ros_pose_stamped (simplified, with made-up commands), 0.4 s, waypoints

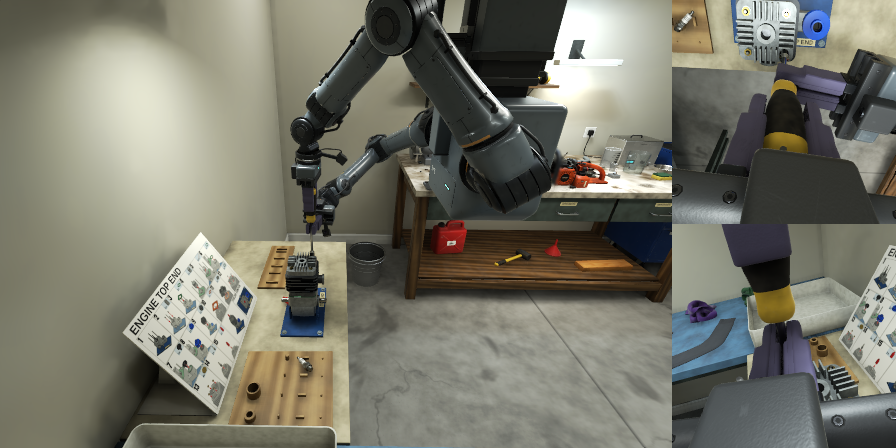R 434 -32 306, 18 98 0, 98 -18 0, 6. L 435 -31 385, 0 0 -100, -13 -99 0, 30. Base. Camera 354 832 772, 1 -89 -46, -100 -1 0
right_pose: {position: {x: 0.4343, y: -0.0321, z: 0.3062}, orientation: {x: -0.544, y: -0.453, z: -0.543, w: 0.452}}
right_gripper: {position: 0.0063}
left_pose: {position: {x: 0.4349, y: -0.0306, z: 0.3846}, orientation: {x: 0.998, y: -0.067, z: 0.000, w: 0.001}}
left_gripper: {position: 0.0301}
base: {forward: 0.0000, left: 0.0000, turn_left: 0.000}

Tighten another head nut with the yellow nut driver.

right_pose: {position: {x: 0.4341, y: -0.0322, z: 0.3070}, orientation: {x: -0.542, y: -0.454, z: -0.542, w: 0.453}}
right_gripper: {position: 0.0040}
left_pose: {position: {x: 0.4347, y: -0.0307, z: 0.3838}, orientation: {x: 0.998, y: -0.065, z: 0.002, w: -0.001}}
left_gripper: {position: 0.0441}
base: {forward: 0.0002, left: 0.0000, turn_left: 0.000}
